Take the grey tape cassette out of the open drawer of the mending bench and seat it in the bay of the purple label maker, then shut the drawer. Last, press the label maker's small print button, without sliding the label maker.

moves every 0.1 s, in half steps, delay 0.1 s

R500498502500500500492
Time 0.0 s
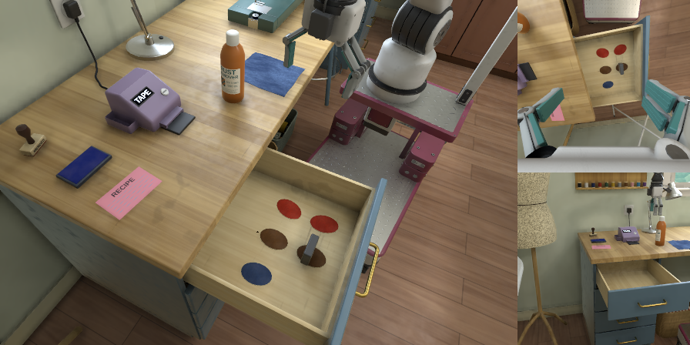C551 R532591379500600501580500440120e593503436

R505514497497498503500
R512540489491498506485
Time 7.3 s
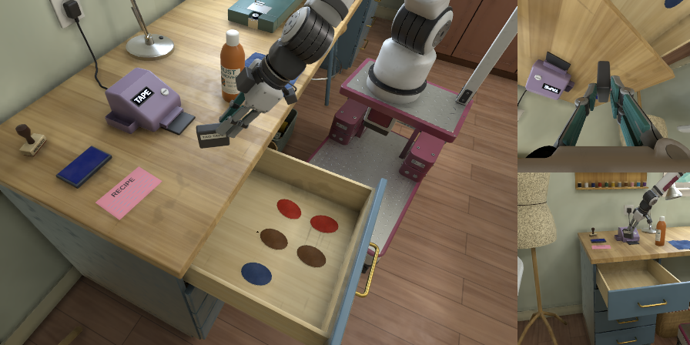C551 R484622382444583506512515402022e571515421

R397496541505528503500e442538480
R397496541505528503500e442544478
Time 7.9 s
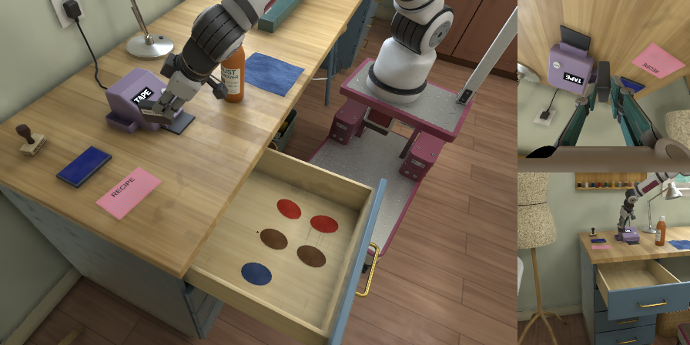C551 R449622396449581529479521404022e549532417

R402496540503526505500
R406494537503524505500e434588488
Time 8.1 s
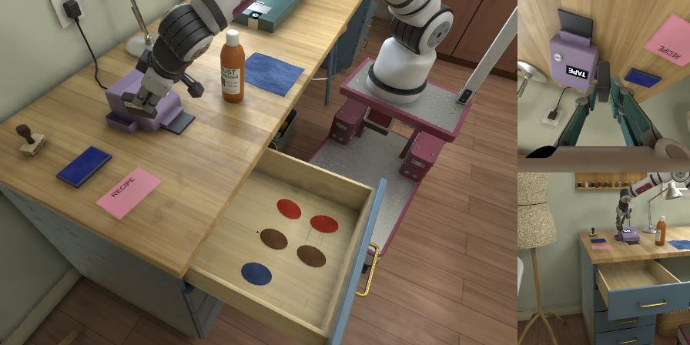C551 R438622400452580535469522407022e541540416

R421494532503520503500
R445494520503514503500
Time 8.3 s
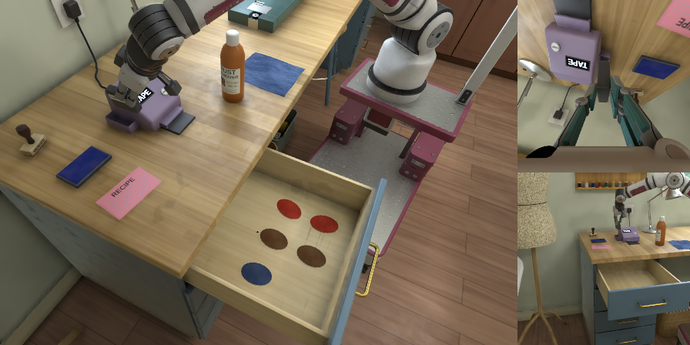C551 R431622403454580539463523410022e537546415

R470492513503508503500
hold
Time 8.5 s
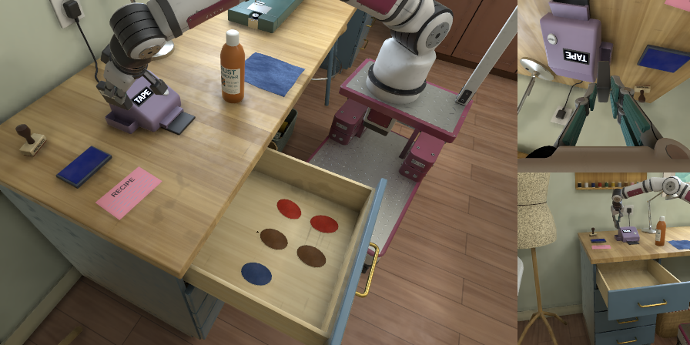C551 R426621405456579542458523412022e532554415

hold
hold
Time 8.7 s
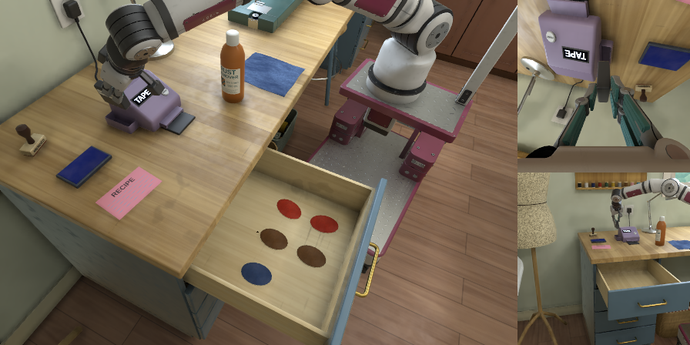C551 R425622405456579543458523413022e531556415

hold
R500496502
R497502505
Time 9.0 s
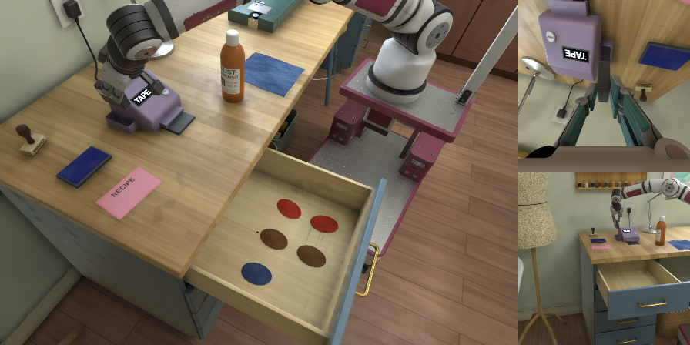C551 R425622405455579543458523412022e531556415

R489522515498500500500
R480542523
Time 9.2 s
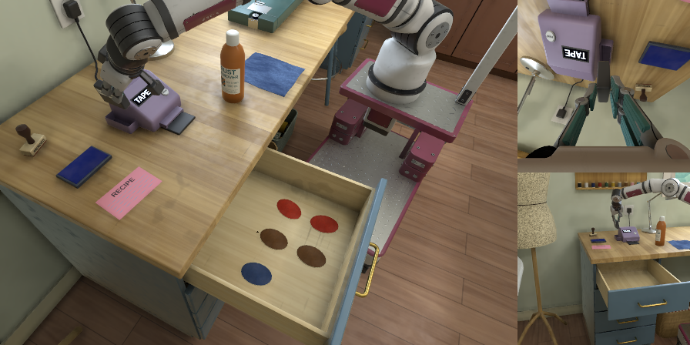C551 R425622406455579543458523412022e531557415

R476554530498498502500
R479556525498498502500
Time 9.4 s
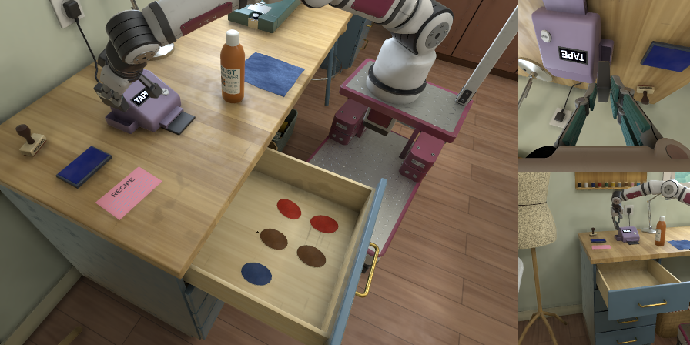C551 R421629409455579542458523412022e528561417

R490546519
R500536510
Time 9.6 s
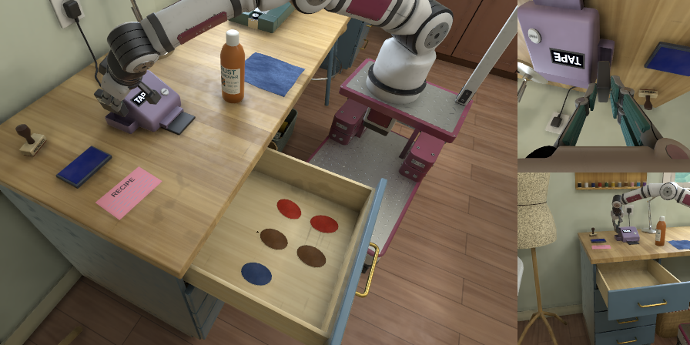C551 R419635412455579541458522412022e526564418

R503522503
R502514502
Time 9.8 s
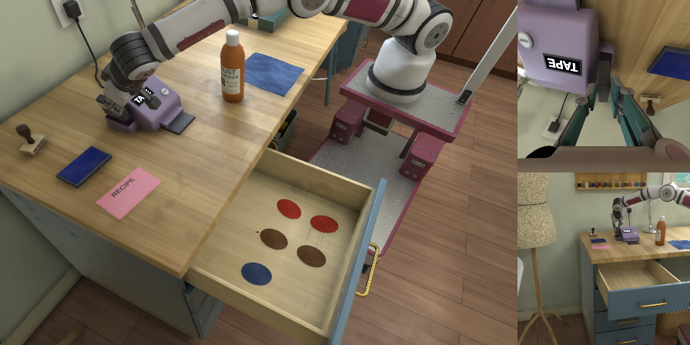C551 R419638412455579541458522412022e526565418

R502510502
R505510503
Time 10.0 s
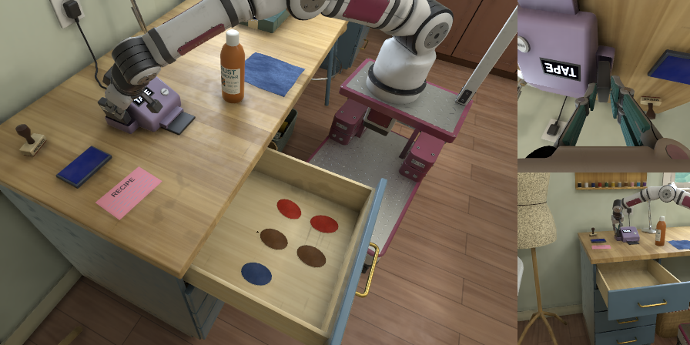C551 R419641412455579541458522412022e526566418

R505508503
R503510503
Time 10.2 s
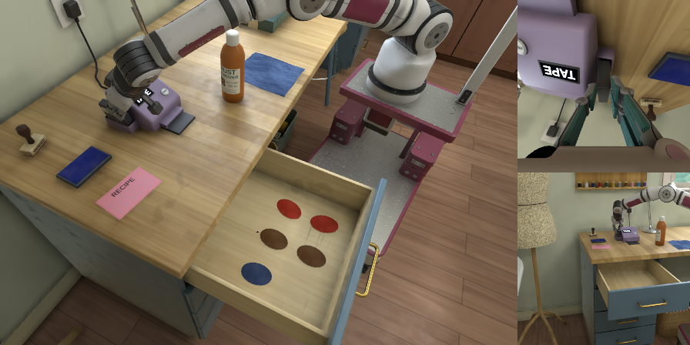C551 R420642413454579541458522412022e526566418

R502506502
hold
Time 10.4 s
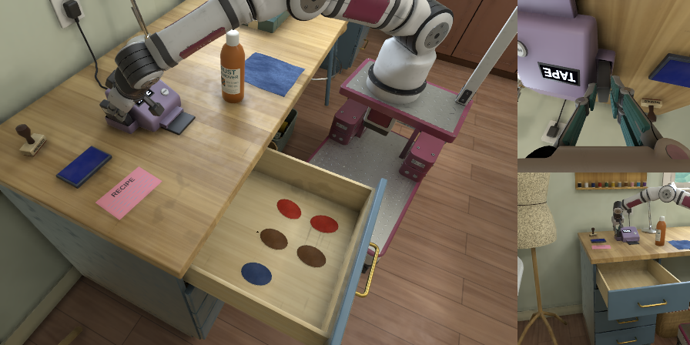C551 R420643413454579542458522412022e526566417

hold
R502496502500500500500
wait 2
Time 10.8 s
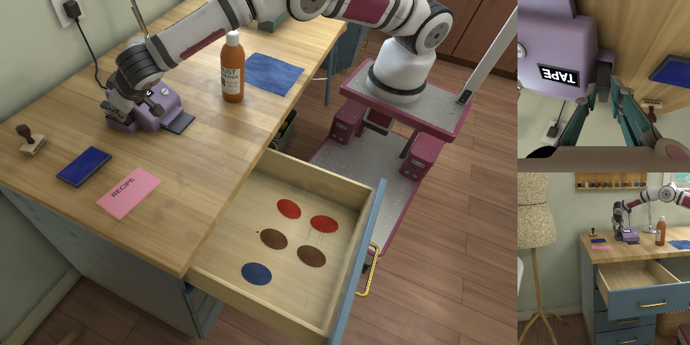C551 R420643413454578542458522412022e526566417

hold
R502496502500500500510
R502496502500500500504
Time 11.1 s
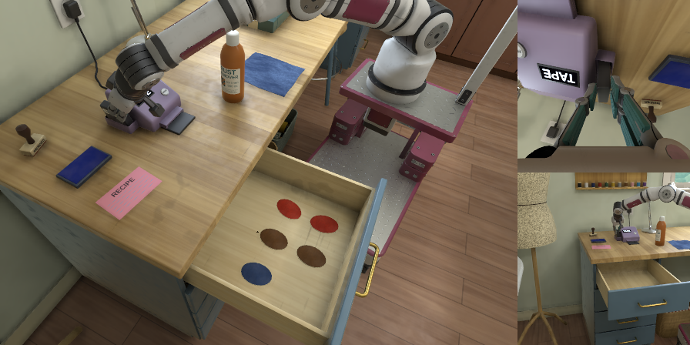C551 R420643413454578542458522412023e526566417

hold
hold
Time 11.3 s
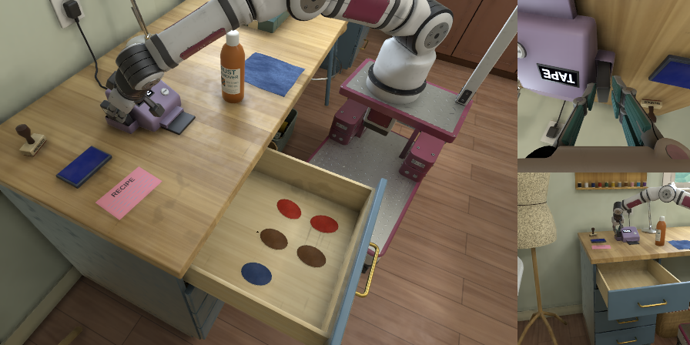C551 R420643413454578542458522412027e526566418

R500492500
R499478494498500498500
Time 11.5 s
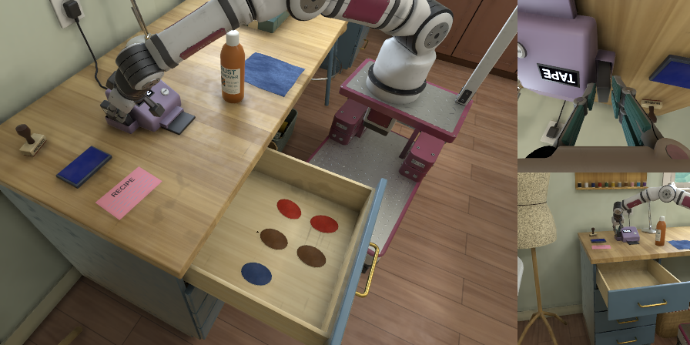C551 R420643413454578542458522412027e526566418

R492466492498500500500
R471470498504500507500
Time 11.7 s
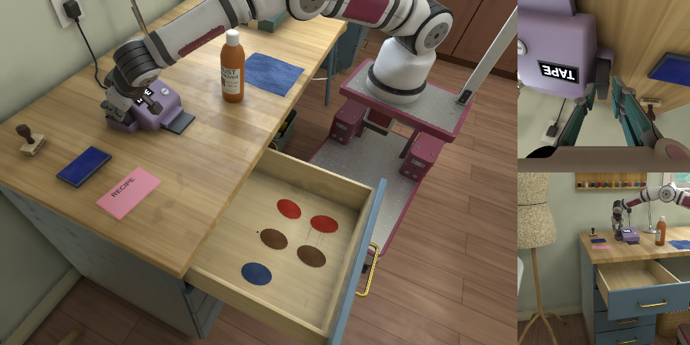C551 R419640412454579541458521412027e525566418

R452486505507500511483
R465504508504500509500
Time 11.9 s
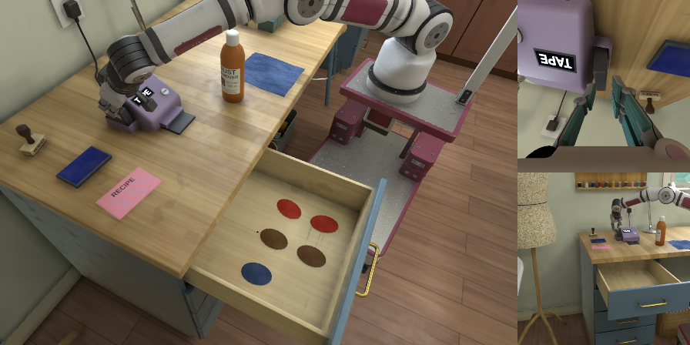C551 R415638412452577542458522412027e525568418

R490512510
R505504515493500506500
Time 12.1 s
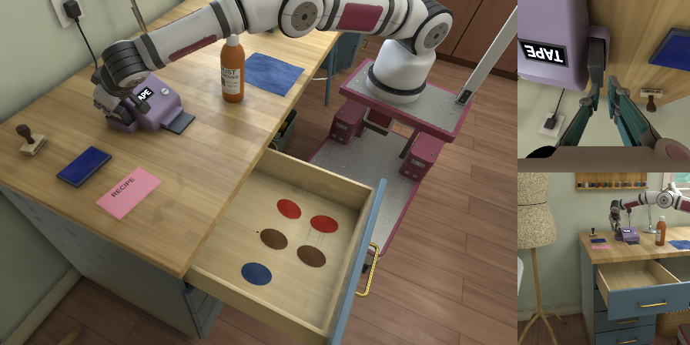C551 R412640413450575543457522412009e523574418

R510496518485500507500
R513490520485500507500
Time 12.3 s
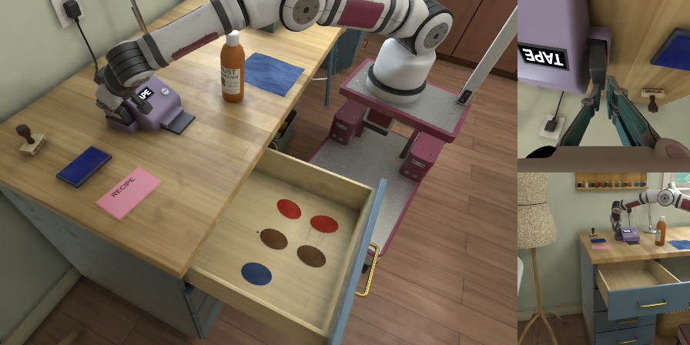C551 R412640415448576539456516411009e524568420

R512494516487500507500
R508496510491500504500
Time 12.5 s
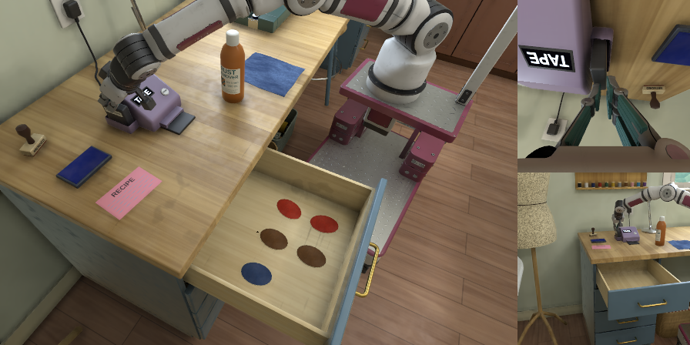C551 R413640416446576536456511411009e525565421

hold
hold
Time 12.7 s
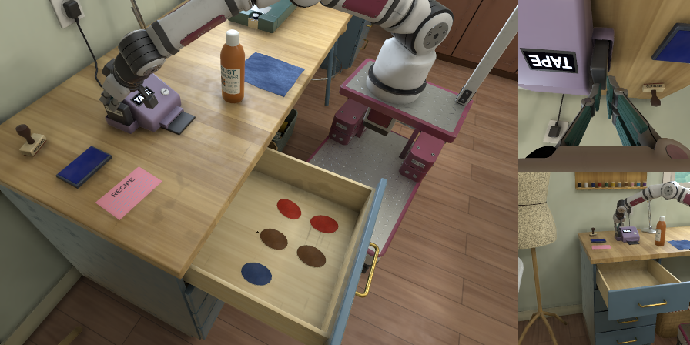C551 R414640417445576534456508411009e526561422

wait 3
R504496501
hold
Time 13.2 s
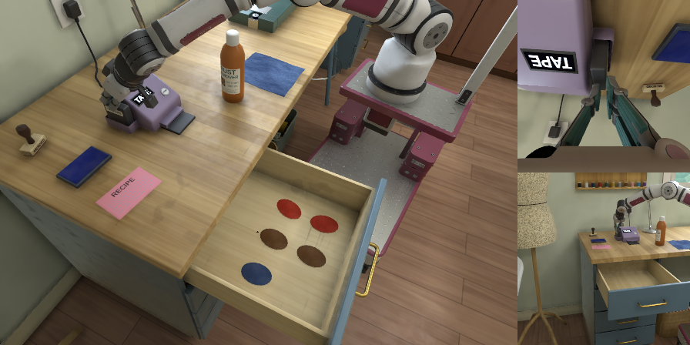C551 R414640417445576534456508411009e526561422

hold
R502496502
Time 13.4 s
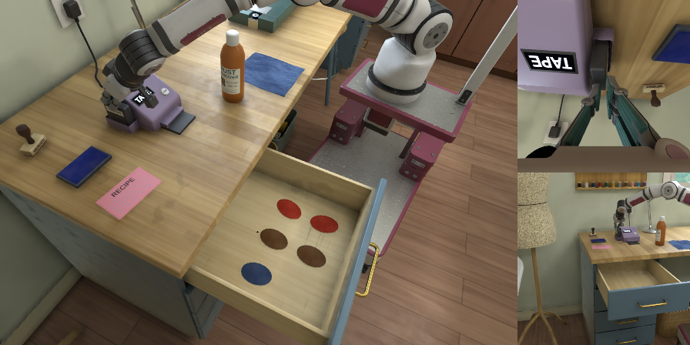C551 R414640417445576534456508411009e526561422

hold
R502498502
R502504502
R502514502
R502520502
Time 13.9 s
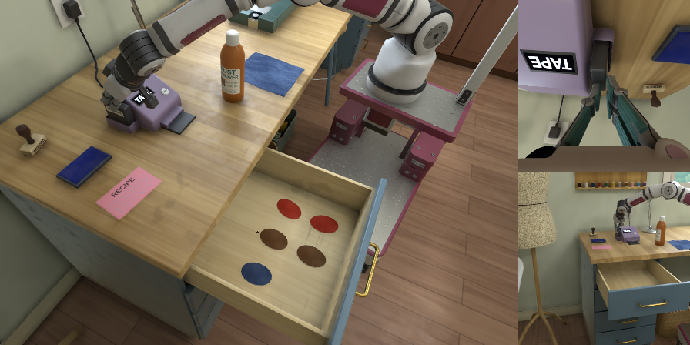C551 R414640417445576534456508411009e526561422

R504526501
R504522501
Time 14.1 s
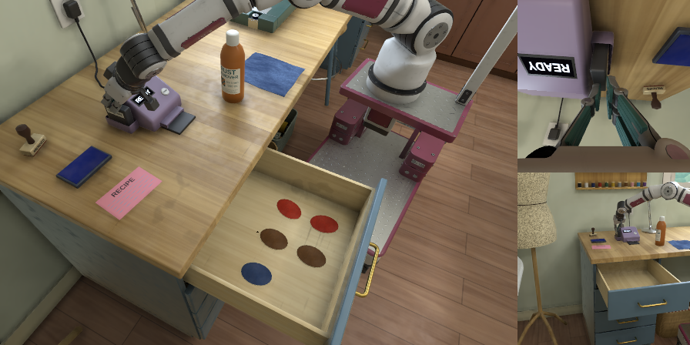C551 R414643417445576534456508411009e525563422

R502516500
R504516499
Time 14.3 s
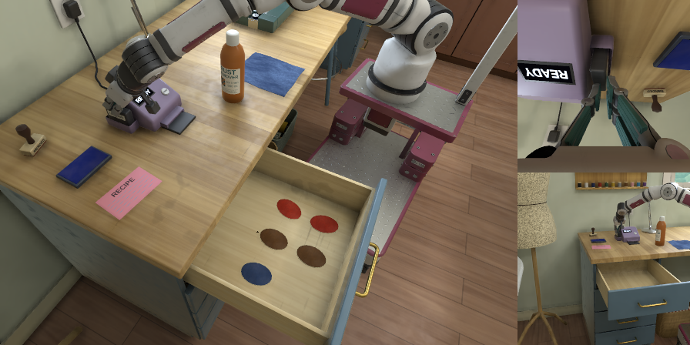C551 R414644417445576534456508411009e525563422

hold
hold
